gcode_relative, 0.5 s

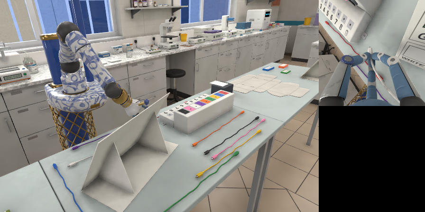R 553 168 74, 8 61 -79, 9 -79 -61, 3, tips 0 -12 146, 7 4 146, -7 4 147. Base. Camera 1335 -393 593, -69 58 -42, 66 75 -4

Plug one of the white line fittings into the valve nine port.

G91 G1 X-0.1 Y-50.2 Z55.5 A-23.3 B2.7 C-0.5 S0.0
